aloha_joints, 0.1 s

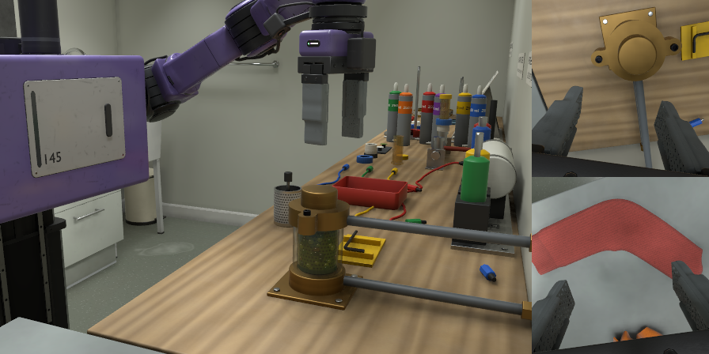R joints 163 -17 -44 112 49 -82 -28, 388 -424 206, 0 0 -100, 0 100 0, 94. L joints 118 3 75 51 -19 -122 76, 577 15 230, 0 0 -100, 22 98 0, 70. Torso joints 680. Base. Camera 834 -613 323, -48 85 -22, 87 50 0
[2.062, 0.060, 1.317, 0.895, -0.329, -2.123, 1.319, 0.74, 2.837, -0.295, -0.770, 1.950, 0.862, -1.426, -0.484, 1.00, 0.680, 0.000, 0.000, 0.000]

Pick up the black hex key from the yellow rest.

[2.000, 0.402, 1.421, 1.297, -0.487, -2.098, 0.992, 0.74, 2.838, -0.296, -0.770, 1.950, 0.862, -1.427, -0.483, 1.00, 0.680, 0.000, 0.000, 0.000]
